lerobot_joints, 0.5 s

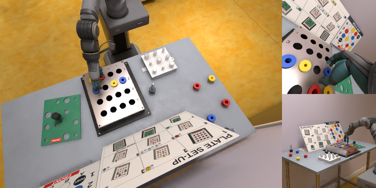R joints 19 34 -10 75 7 35 -3, 588 -249 101, 0 -1 -100, 89 -46 0, 45, tips 12 10 105, 18 68 106, 4 68 105. Torso joints 493. Base. Camera 926 -187 660, -35 13 -93, 39 92 -1
{"j1.pos": 19.5, "j2.pos": 33.6, "j3.pos": -9.8, "j4.pos": 75.0, "j5.pos": 7.3, "j6.pos": 34.7, "j7.pos": -3.0, "grip.pos": 56, "thumb_x.pos": 12.1, "thumb_y.pos": 10.4, "thumb_z.pos": 104.6, "index_x.pos": 17.7, "index_y.pos": 68.1, "index_z.pos": 105.6, "middle_x.pos": 3.5, "middle_y.pos": 68.3, "middle_z.pos": 105.4, "t1.pos": 493.0, "forward.pos": 0.0, "left.pos": 0.0, "turn_left.pos": 0.0}

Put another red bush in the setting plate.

{"j1.pos": 14.4, "j2.pos": 18.8, "j3.pos": -4.7, "j4.pos": 94.7, "j5.pos": 6.7, "j6.pos": 29.7, "j7.pos": -7.9, "grip.pos": 56, "thumb_x.pos": 12.3, "thumb_y.pos": 10.7, "thumb_z.pos": 104.6, "index_x.pos": 17.6, "index_y.pos": 68.2, "index_z.pos": 105.6, "middle_x.pos": 3.6, "middle_y.pos": 68.3, "middle_z.pos": 105.4, "t1.pos": 493.0, "forward.pos": 0.0, "left.pos": 0.0, "turn_left.pos": 0.0}
